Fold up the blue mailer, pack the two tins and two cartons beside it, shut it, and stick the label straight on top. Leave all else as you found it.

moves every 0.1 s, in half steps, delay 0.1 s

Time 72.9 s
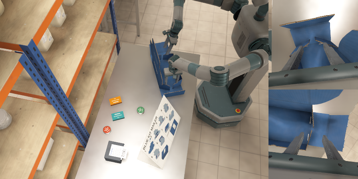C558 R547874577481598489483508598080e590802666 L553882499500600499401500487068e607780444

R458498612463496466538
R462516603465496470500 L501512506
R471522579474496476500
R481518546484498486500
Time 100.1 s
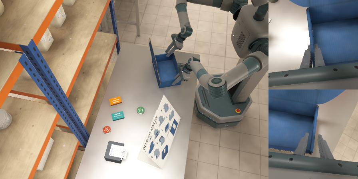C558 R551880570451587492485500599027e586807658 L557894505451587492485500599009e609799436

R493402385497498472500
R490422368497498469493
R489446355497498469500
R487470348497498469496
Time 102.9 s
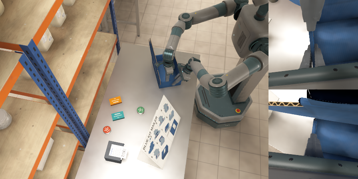C558 R546881504502599487485513598000e582812588 L557895505450586492485500599010e609800436

L501508502500500500504
R501552502 L501510502
L501512502
hold
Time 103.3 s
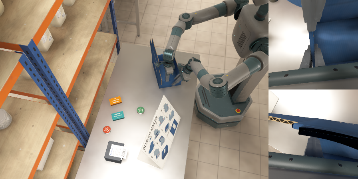C558 R546881504501599487485513598000e582812588 L557895505450586493485500599009e609801436

hold
hold
R501526502
R501502502
R501474502
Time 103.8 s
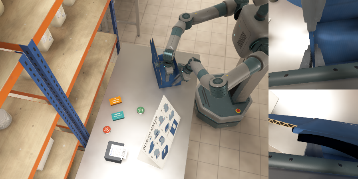C558 R546881504502599487485513598000e582812588 L557895505450586492485500599009e609801436

R503454501 L501512502499500498524
R503450501
R503464501
hold
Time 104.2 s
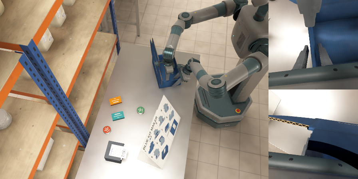C558 R545876504502599488485512598000e582809588 L557897505451587492485500599033e609801436

R505492511 L507490503
R502496553505498501500 L511456503
R499500602510500501500 L519418505
R495502641513500502500 L525386506e518422487
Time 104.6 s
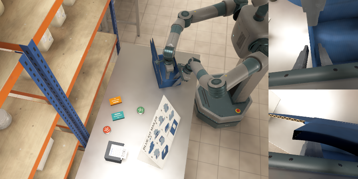C558 R545875510501600491485509598000e580807594 L558892505451587492485500599033e609798435

R497500656513500502500 L523380507501500497489e522414489
R497500661513500502500 L507412503497500480500
R499502660514500501500 L487454498498498462488
R496502659516500500500 L470484497497498445500
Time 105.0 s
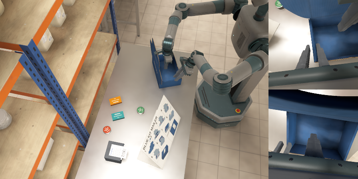C558 R544875532500600497485503599000e578806610 L560877505455589492485501599011e612787434

R495504657516500500500 L462496500500496439489
R495502660516500500500e512484608 L463496501500496439500e473500540
R498502651514500501500 L467496504501498441500
R501498609 L479496504500498458500
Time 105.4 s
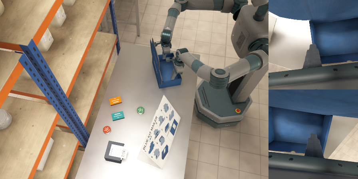C558 R543876561499600506485494599000e579803634 L553876504491599491484507599000e606784443

R503500559507500500500 L490498504500500477500
hold
R502498503
L503500498
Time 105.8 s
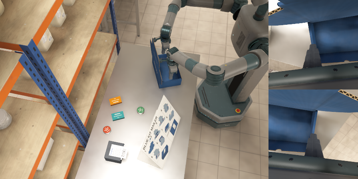C558 R543876568499600509485491598000e580802639 L552876505501600491485509598000e604785447

hold
hold
hold
hold
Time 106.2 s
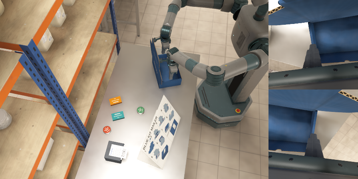C558 R543876568499600509485491598000e580802639 L552876505501600491485509599000e604785447

R503498501 L503500501
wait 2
R502516499 L503516501
R503534498 L503534501
R503546498 L504544500
R502544499 L502544499
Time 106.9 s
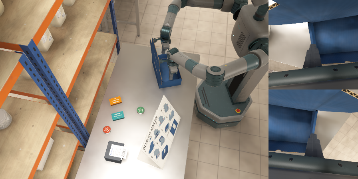C558 R543878568499600509485491598000e580803639 L552878505501600491485509599000e604787448

R502532499 L502532499
R503528501 L502532499
R503530501499500498500
R503526501 L502528499
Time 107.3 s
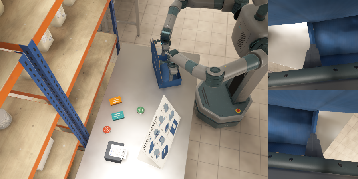C558 R543881568498600509485491598000e580806638 L552881505500600491485509598000e603789448

R503512501 L502514499
R503496501 L502498499
R503492501 L502494499
hold
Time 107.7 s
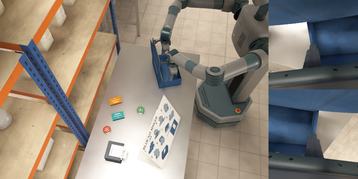C558 R543881568499600509485491598000e580806638 L552881505501600491485509598000e603789448

hold
R505492501
hold
hold
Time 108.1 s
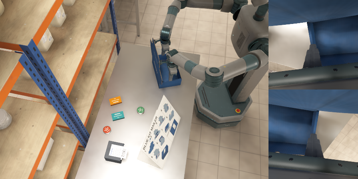C558 R543880568499600509485491598000e580805639 L552881505501600491485509599000e603788447

L503498501
hold
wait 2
R503470501 L502468499
R506440506 L503438493500498500515e510466496
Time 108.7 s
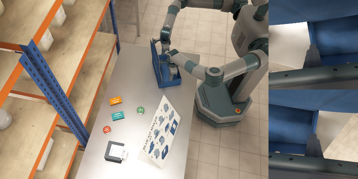C558 R543880568499600508485491599000e580805639 L552880505501600491485509599000e603788447

R523414530499500505500 L506408468500490504500e527448474
R547404558496502509500 L511394437501482509531e544442450
R564402583494502513500 L513388414500476512500e559444431
R572402592492502514500 L516386403500474512515e567446426
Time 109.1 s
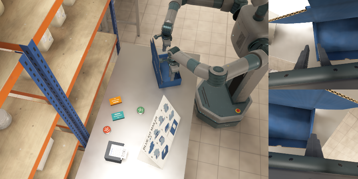C558 R546869572497600508485492599000e582799645 L553869500499600491481508598031e607781443

R573402593492502514500 L514388400500474512500e570448431
R573404593494504513500 L513388398500474512515e571454436
R573404593494504513500 L514388400498474513500
R573404593496502512500 L514388400498474513516
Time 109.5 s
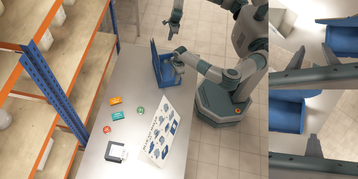C558 R557853587488599503487495599000e591790665 L555850484493599491466506594061e620772431

R573402593494502513500 L514388400498474513500
R573402593494502513500 L514386400498474513515
R574402595494504513500e593468595 L514386400498474513500e566468462
R571408590495504510500e593472586 L514392405500474512500e560470468
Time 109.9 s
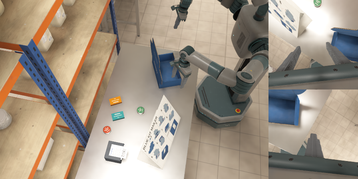C558 R568837602479598500489498599000e604784683 L557832468487599490452503588092e632766421

R551434565495502508500 L511424430501482509500
R529464536 L508458463
L502486487498496501500
hold
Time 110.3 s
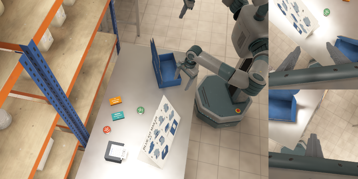C558 R578825614474596497490501600000e617781695 L559818455483598489443499582092e641762417

hold
hold
hold
R504496500
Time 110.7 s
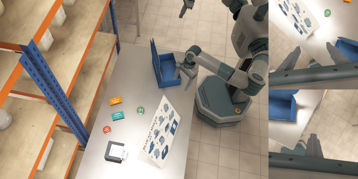C558 R577825614474597497490500600000e617781695 L558818455484598488442501581092e640762417

R505496497 L504498500
L504498500
hold
hold
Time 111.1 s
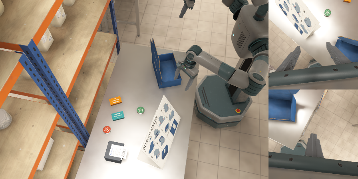C558 R578825614474597497490500600000e617780695 L558818455483598488442501581092e641762417

hold
hold
R503498501
B502504497
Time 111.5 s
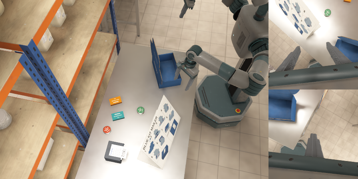C558 R578825614474597497490500600000e617780695 L559817455483598488442501581092e641762417

B507513489
B514524480
B520534472
B525543465
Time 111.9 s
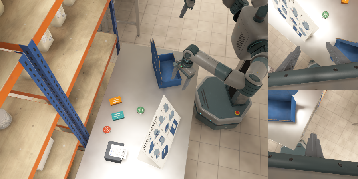C558 R578825613474597498494501600000e619780693 L552817455483598488445501584092e634762414

B530550459
B533555454
B534557452
B534557451
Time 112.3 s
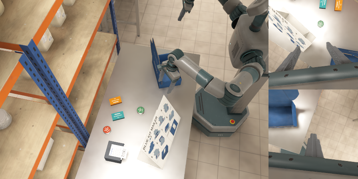C558 R574825605474597501507500600000e624780681 L529818452482598490456501590092e608762402

B534556453
B531552456
B527546462
B522538469
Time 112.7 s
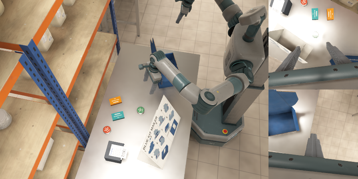C558 R568825598475597505521500598000e630780665 L502818453481598493469500595092e569762392

B517528476
B510517484
R506500506500500500500 B504507494
hold
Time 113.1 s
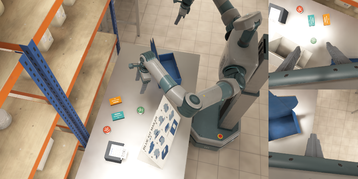C558 R566825597475597507526500597000e632780660 L493818454480598494474501597092e557762391

R505498501
hold
hold
hold
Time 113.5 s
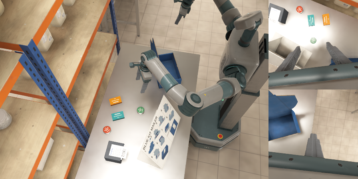C558 R567825597475597507526500597000e631780660 L493817455480598494474501597092e557762390

hold
hold
L504506500
L503548498
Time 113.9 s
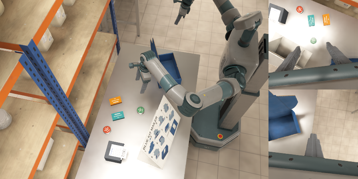C558 R567825597475597507526500597000e631780660 L493818455480598494474501597092e557762390

L501598495
L499638491e482560485
L499652491e482564485
L502656492e483564487
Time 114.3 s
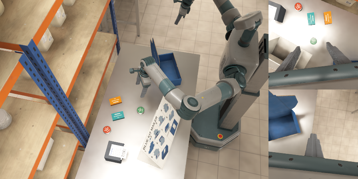C558 R567825597475597507526500597000e631780660 L493837454480598494474501597092e555770388

L503654493e482566490
L503654493e481566495
L503654493
L502656492
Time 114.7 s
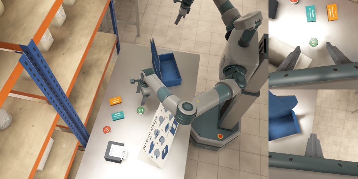C558 R567825597475597507526500597000e631780660 L493859453480598494474501597092e553778386

L503648493
L501606495501500502500
hold
L502516499
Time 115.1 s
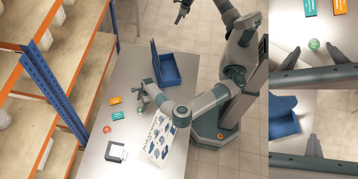C558 R567825597475597507526500597000e631780660 L493881452480598494474501596092e550789387

hold
hold
hold
hold
hold
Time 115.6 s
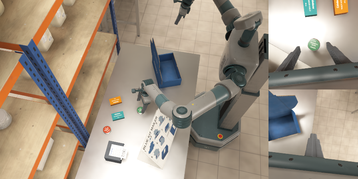C558 R567825597475597507526500597000e631780660 L493882452480598494474500596092e550791387

L498498501
hold
hold
hold
hold
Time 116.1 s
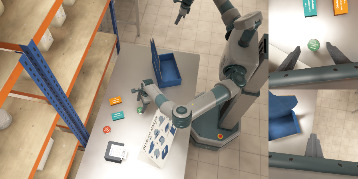C558 R567825597475597507526500597000e631780660 L492882452480598494474500596092e549791387

L503540498e490518511
L503578498502500499500e487534513
L505600497e483546518
L502590499e487542513
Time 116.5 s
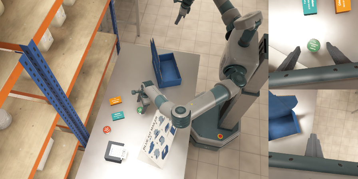C558 R567825597475597507526500597000e631780660 L493892452480598494474500596092e548794388

L502564499
L504542500
hold
L503508501
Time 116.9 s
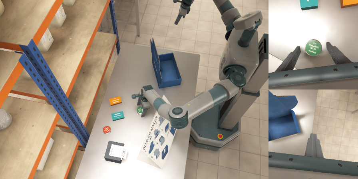C558 R567825597475597507526500597000e631780660 L493901452481598495474500596092e547798389

hold
hold
hold
L502498499500500500460
L502498499500500500460
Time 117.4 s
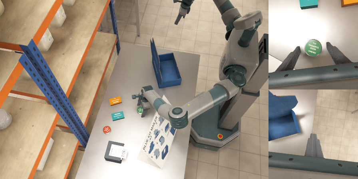C558 R567825597475597507526500597000e631780660 L493902452480598495474500596092e547799390

L502498499500498500460
L502498499500498500460
L503498501500500500490
L503498501500500500490
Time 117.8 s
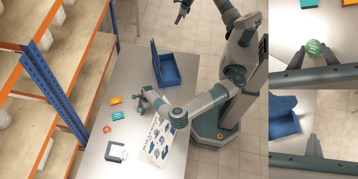C558 R567825597475597507526500597000e631780660 L493902452481598495473500596057e547799390

L503498501500500500490
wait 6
R500500500
hold
hold
hold
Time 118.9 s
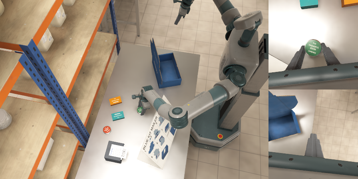C558 R566825597475597507526500597000e631780660 L493902452481598495473500596057e547799390

hold
L502464499
L504428502
L511388514501502502500
R503498501 L522368529e511434498
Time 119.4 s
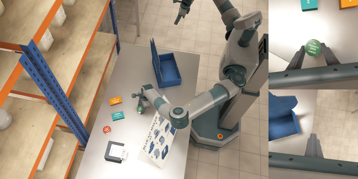C558 R566825597475597507526500597000e631780660 L493895452480598495473500596057e547797389

R503498501 L529354541
L533350546499502498500
L533350546499504498500
L533352546e505428523
